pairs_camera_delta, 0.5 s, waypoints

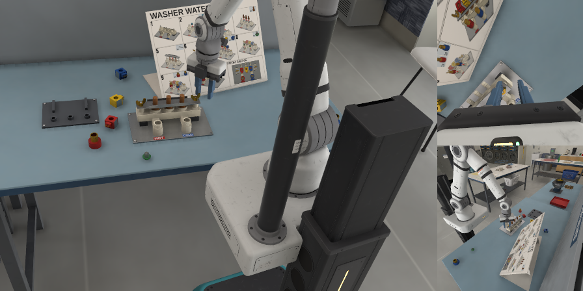R -45 -167 1415, -9 75 65, 89 36 -29, 32. Base. Camera 893, 9 -75 -65

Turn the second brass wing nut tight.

position x=-10 y=+23 z=-28 grip=-1 | base forward=+0 left=+0 turn_left=+0.0
